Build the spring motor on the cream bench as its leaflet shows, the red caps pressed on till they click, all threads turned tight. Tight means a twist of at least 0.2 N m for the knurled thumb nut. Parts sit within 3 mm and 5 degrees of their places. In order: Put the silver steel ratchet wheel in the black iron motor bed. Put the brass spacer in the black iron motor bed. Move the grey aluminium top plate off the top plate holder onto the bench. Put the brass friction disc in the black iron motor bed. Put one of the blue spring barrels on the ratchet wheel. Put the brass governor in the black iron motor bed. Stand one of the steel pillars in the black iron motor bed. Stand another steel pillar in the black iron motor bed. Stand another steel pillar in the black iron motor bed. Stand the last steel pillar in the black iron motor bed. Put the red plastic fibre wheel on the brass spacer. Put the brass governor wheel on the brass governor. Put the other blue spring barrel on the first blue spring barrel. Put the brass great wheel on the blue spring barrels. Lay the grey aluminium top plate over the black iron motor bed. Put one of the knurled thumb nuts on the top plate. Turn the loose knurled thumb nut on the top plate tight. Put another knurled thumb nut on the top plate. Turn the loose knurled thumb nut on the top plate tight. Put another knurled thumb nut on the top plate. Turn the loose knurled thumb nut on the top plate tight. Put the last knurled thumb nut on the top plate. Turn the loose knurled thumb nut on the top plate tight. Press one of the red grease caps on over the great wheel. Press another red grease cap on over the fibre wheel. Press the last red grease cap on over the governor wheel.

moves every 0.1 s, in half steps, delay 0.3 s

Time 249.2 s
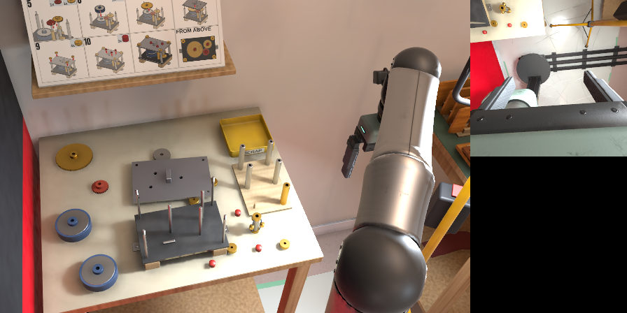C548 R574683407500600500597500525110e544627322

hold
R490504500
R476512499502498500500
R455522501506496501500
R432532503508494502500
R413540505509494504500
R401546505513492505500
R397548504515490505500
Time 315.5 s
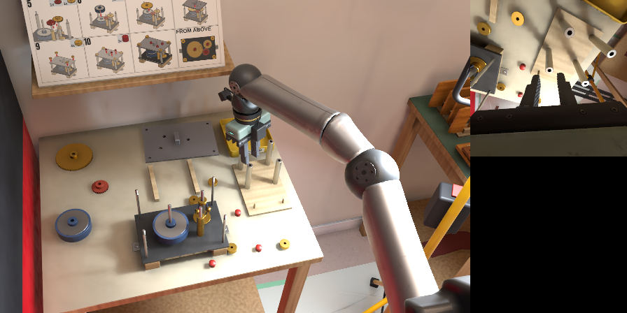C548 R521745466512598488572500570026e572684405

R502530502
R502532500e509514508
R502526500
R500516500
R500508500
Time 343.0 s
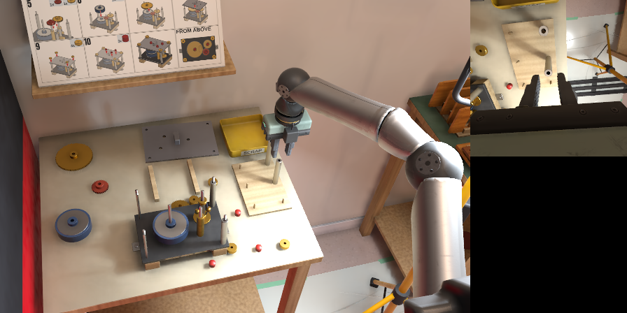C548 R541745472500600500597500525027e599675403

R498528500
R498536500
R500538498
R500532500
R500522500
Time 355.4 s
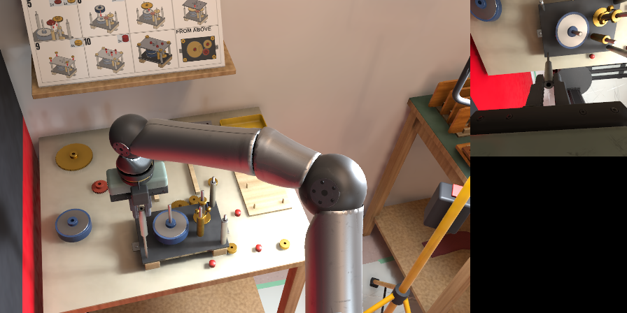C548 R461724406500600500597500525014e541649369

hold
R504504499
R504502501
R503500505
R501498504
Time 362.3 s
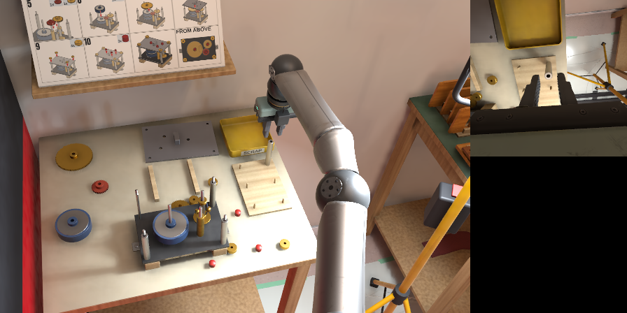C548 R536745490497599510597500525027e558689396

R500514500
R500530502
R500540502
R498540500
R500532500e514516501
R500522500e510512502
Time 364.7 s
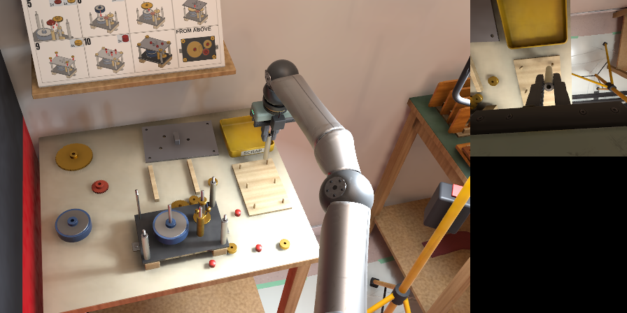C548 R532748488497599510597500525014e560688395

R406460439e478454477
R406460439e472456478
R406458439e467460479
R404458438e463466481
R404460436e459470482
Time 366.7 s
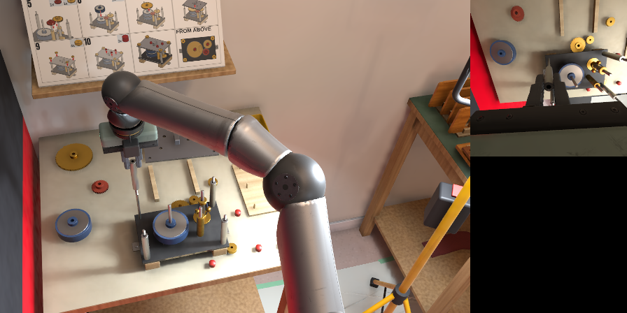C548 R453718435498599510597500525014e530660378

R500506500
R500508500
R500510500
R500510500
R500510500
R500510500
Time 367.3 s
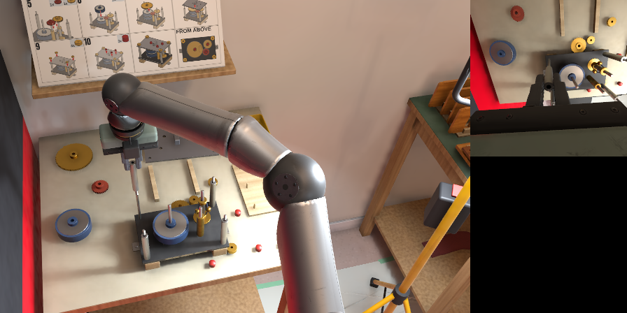C548 R453720435497599510597500525014e530660378

R500510500
R500510500
R500510500
R500510500
R500512500
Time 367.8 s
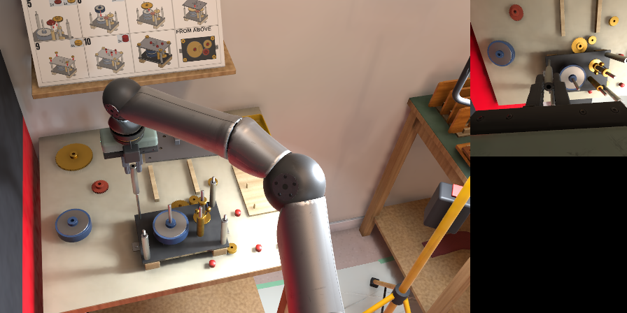C548 R453723435498599510597500525014e530661379

R500510500
R500500500
hold
hold
hold
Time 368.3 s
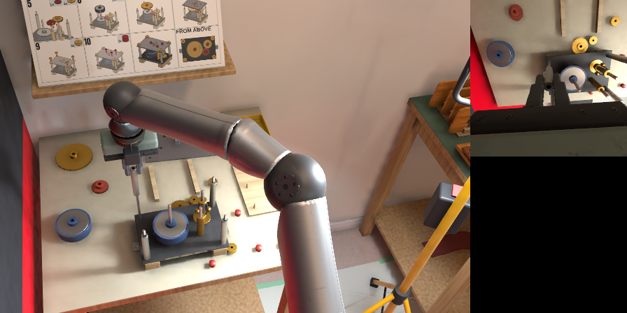C548 R453724435497599510597500525014e530661379

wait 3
R500502502
hold
R498502500
R498502498
R500502498
R502502498
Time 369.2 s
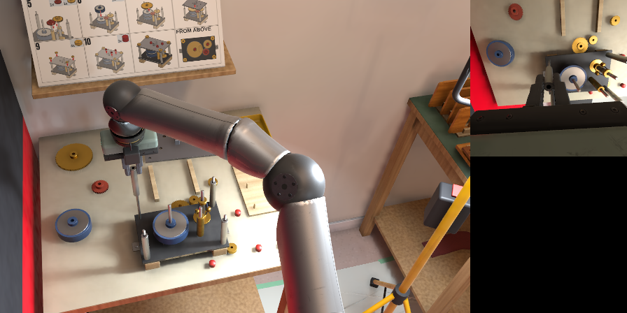C548 R453724435498599510597500525014e530661379

hold
R502502500
R502500502
R501498504
R497498504
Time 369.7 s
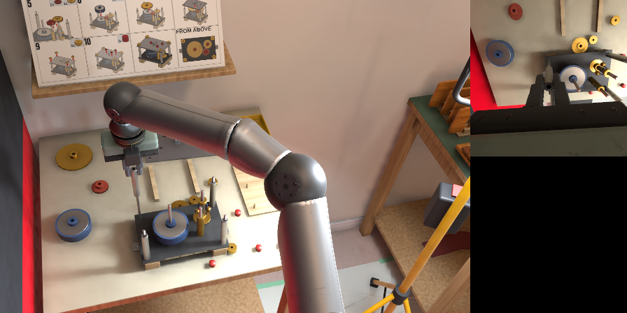C548 R453724435498599510597500525014e530661379

R498500500
hold
R500498498
hold
hold
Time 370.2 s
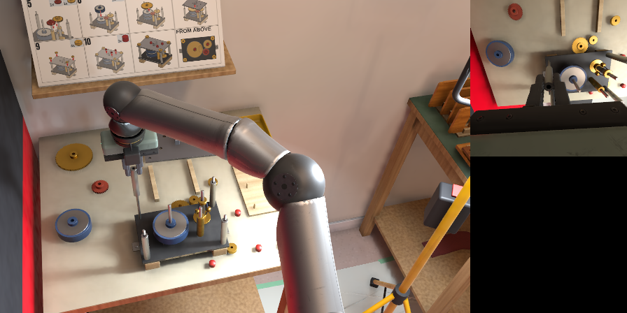C548 R453725435498599510597500525014e530661379

hold
R500502500
R500504500
R500506500
hold
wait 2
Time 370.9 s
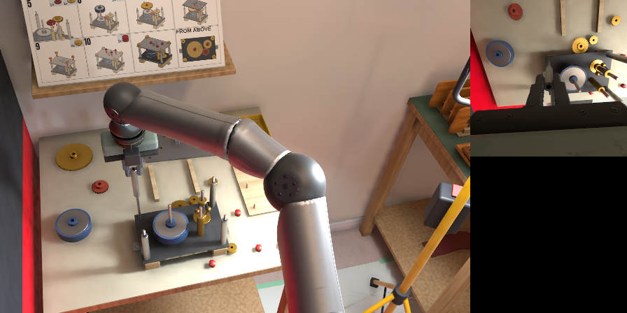C548 R453725435497599510597500525014e530661379

R500512500
R500528500
R500542500
R500550500
R500554500
R500556500e503518515
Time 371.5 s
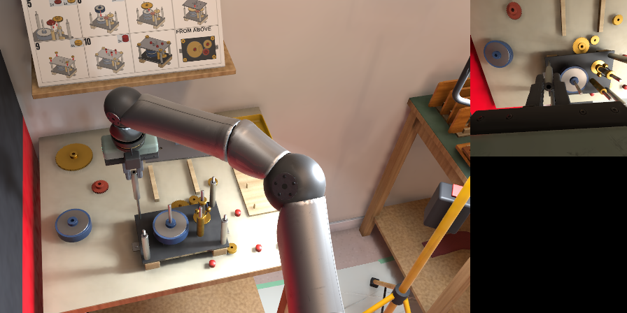C548 R453727435498599510597500525014e530662380

R500550500e503520515
R500544500e502516511
R500532500
R500522500
R500510500
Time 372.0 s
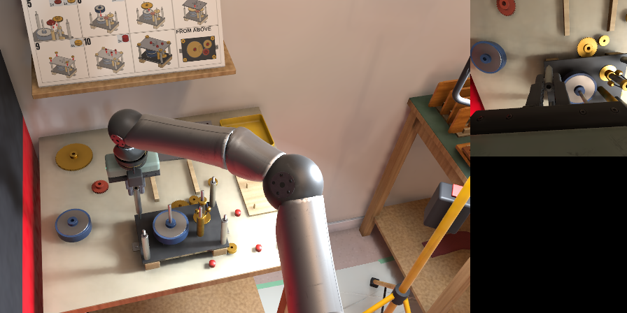C548 R453743435498599510597500525014e530666383

hold
hold
R500500500500502500510
R500500500500502500508
R500500500500500500500
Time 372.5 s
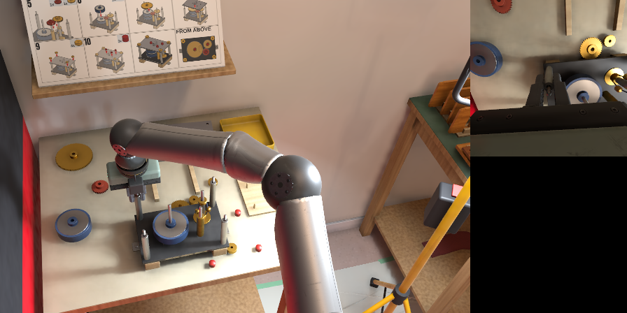C548 R453749435498599510597500525014e530668384

hold
hold
hold
R500482500
R500462500
R500448500
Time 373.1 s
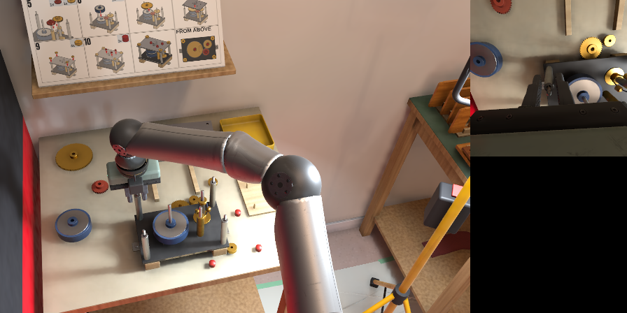C548 R453749435498599510597500524022e530668384

R495448503502500500512
R480466517504500501500
R463494533508500502500
R444526554512500502500e449548521
R430546566517500505500e436564524
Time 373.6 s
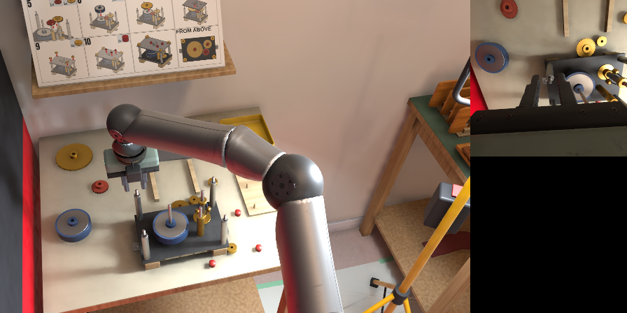C548 R452737436497599511597500524034e530664382

R423560572521500506500e427570518
R423566572526500505500e426574512
R430566566524500505500
R440564557519500506500
R455558542515500505500
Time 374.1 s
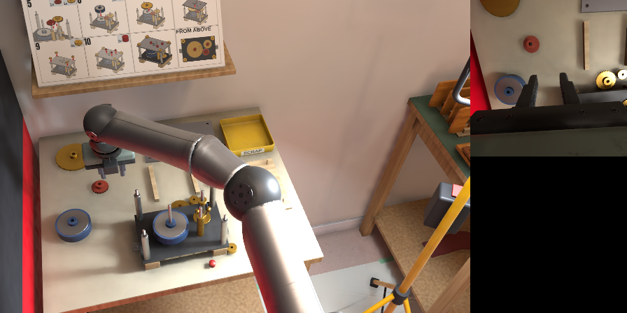C548 R435747452494597525597500524034e514678386

R470552529512498502500
R485540515508498502500
R495528505
R498512502
R498504500
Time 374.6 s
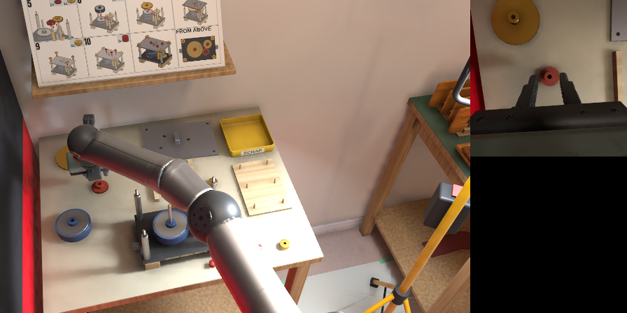C548 R422764464491592538597500525034e499697386

R500500500
hold
R500502500
R502510502
R504520503
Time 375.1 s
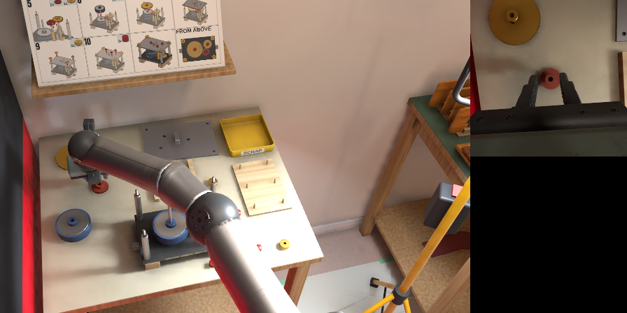C548 R422766464490591539597500525034e498698386

R504528503
R504532503
R502526502
R500516500
hold
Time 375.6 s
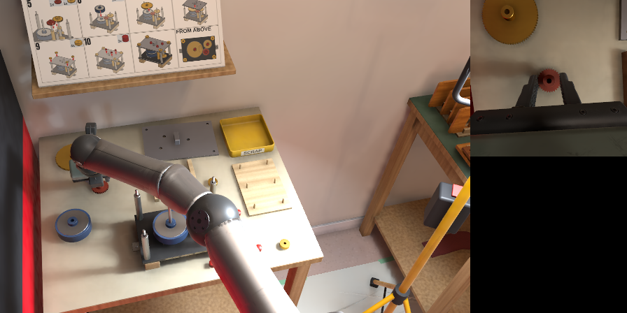C548 R422771465490591539597500525034e498700387

R500502500
hold
R498502500500500500466
hold
R500500500
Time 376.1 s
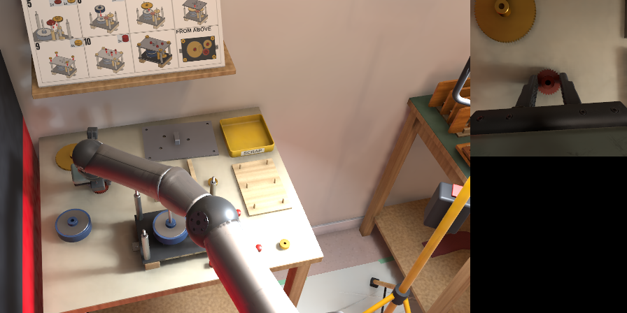C548 R422774465490591539597500525034e498702387

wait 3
R502484498
R507464495
R525444485
R546432472e564416505
R567428462
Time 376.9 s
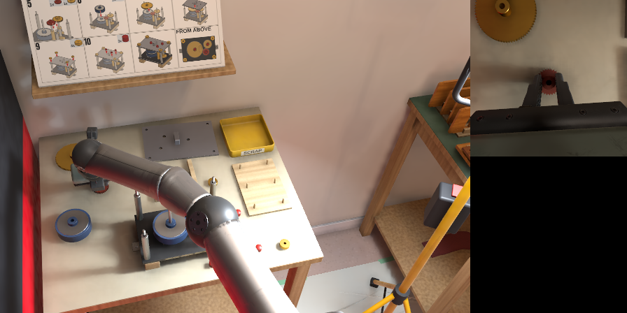C548 R422774465490591539597500525021e498701387

R578434454
R585440450
R590446446
R592450445e585414460
R590452444e583422453
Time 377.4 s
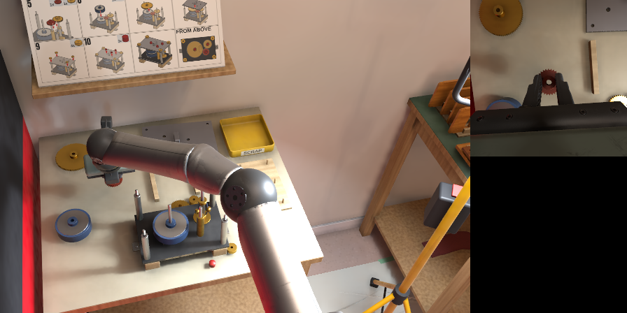C548 R436755457490591540597500525021e516677386

R592454445e576426444
R592454445e572430435
R590454444e567436428
R588458446e560442422
R581466451e550450422
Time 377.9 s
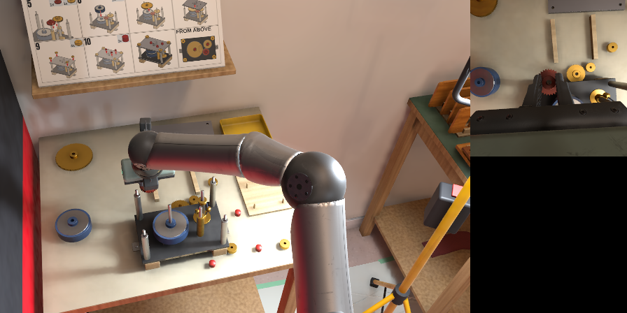C548 R462741442490591540597500525021e538653374

R572476457e538460430
R558492466e527472446
R541504476e517482465
R523514488e507494485
R507518497e502502502
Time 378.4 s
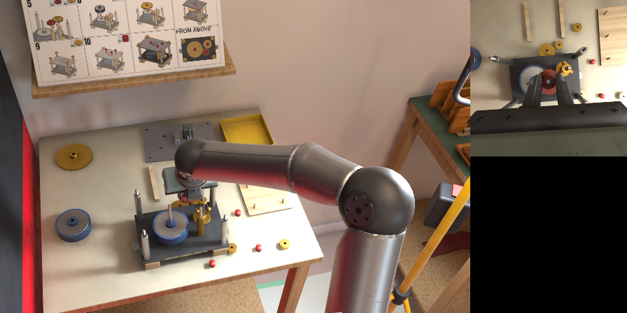C548 R485731428490591540597500525021e553638353

R500512500
hold
hold
hold
hold
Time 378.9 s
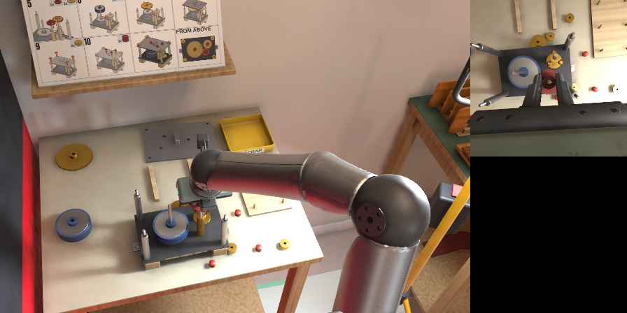C548 R491734424490591539597500525021e555636349

R500504500
R500508500
R500510500
R500510500
R500510500
R500510500
R500510500
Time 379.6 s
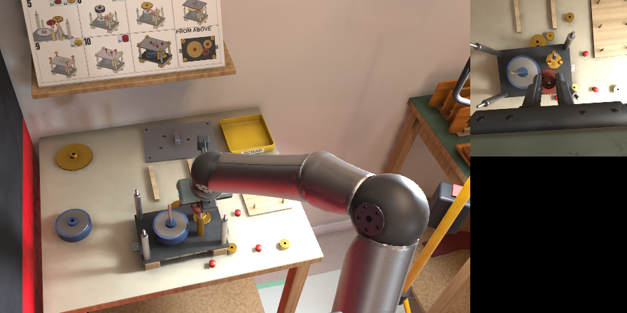C548 R491736424490591539597500525021e555636349

R500512500
R500512500
R500510498
R500510498
R500510500
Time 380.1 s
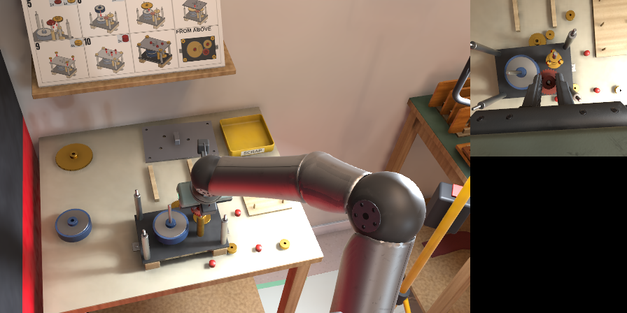C548 R491739424490591539597500525021e555637351

R500510500
R500510500
R500510500
R500510500
R500510500
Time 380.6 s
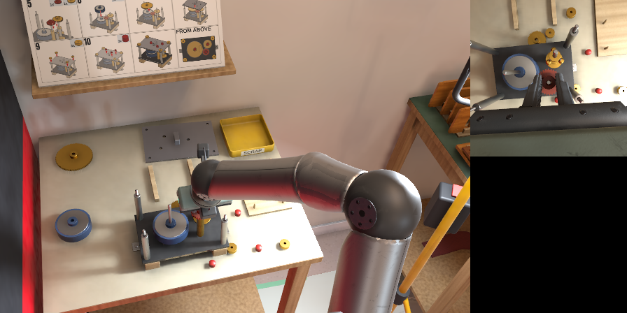C548 R491741424490591539597500525021e554638352

R500510500
R500510500
R500510500
R500506500
hold
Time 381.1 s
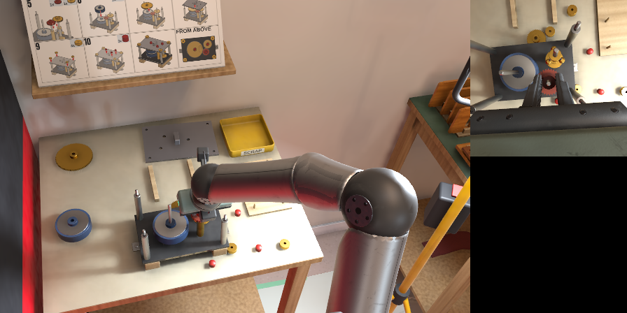C548 R491744424490591539597500525021e553638354

hold
hold
R500500500500502500510
R500500500500502502508
hold
hold
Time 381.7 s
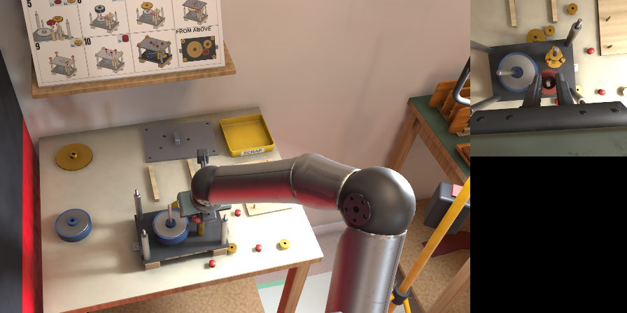C548 R491746424490591539597500525021e553639354

hold
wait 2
R500482500
R500464500
R499462504e513494488
R493468513498500498505
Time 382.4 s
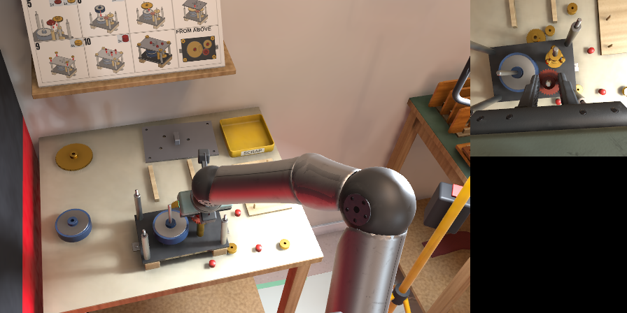C548 R491746424490591539597501524029e553639354

R483478535491502496500
R468486557482506497500
R463496576474508495500
R458506577471510494500e469586608
R463534566466510495500e457596604
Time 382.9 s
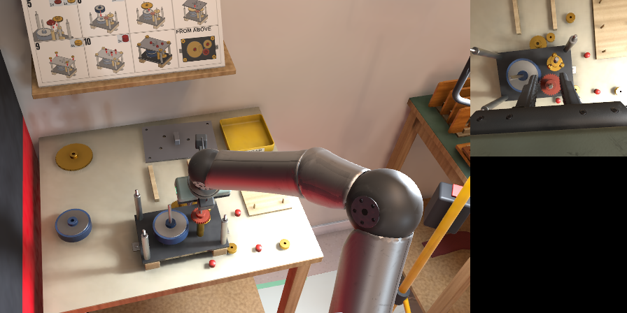C548 R490737427491592538597500524034e555639355

R471564553466510495500e449602592
R479588533466512495500e452602578
R489598516468512496500e461598564
R495588507476508497500
R498570502484504499500
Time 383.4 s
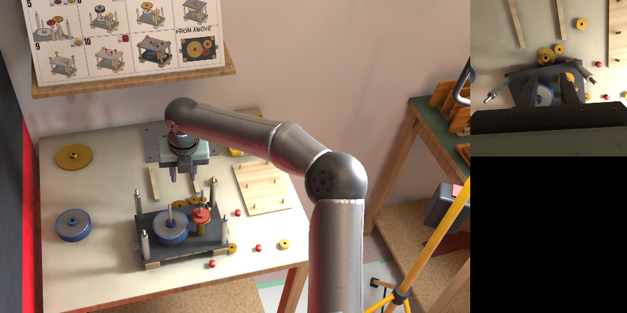C548 R479743446498600508599501514034e545663383

R500548498490504498500
R500530500496502499500
R500514500
hold
R500500500
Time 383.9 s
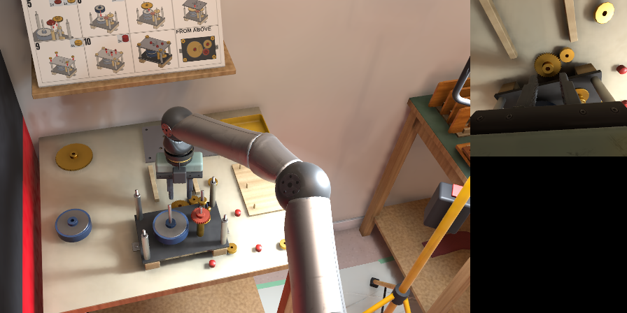C548 R477765448501599486600500507034e538683394

hold
R500502500
R500510500
R498522498
R499528496
R499530494
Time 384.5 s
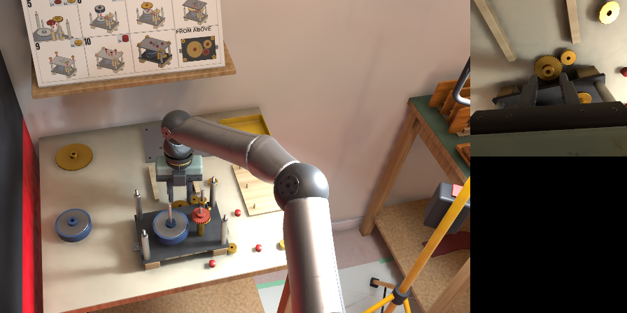C548 R477767448501599486600500507034e538684394

R499526496
R498518498
R500508500
hold
R500500500500500500466
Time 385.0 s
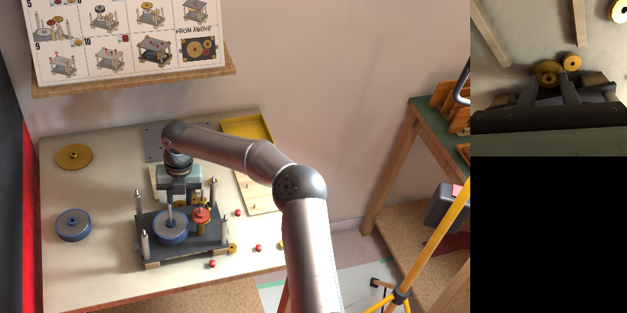C548 R477774447501599486600500507034e537686395

hold
hold
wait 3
R493498507
R487494514
R487486516502502500500
